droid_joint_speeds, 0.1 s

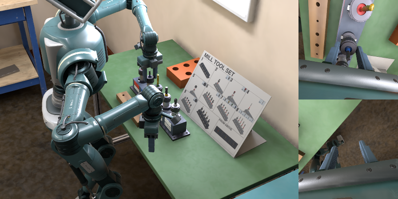R joints 105 108 -95 127 -88 101 37, 262 -450 1031, 0 0 -100, -30 -95 0, 54. L joints 97 26 -104 115 -89 78 -164, 364 54 963, 0 0 -100, 96 29 1, 41. Torso joints 430. Base. Camera 35 -1440 2014, 17 77 -61, 98 -21 0

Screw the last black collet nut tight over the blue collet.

[0.00, 0.00, 0.00, 0.00, 0.00, 0.00, 0.00, 0.51, 0.00, -0.03, 0.00, -0.01, 0.00, 0.03, 0.60, 0.72, 0.000, 0.000, 0.000, 0.00]
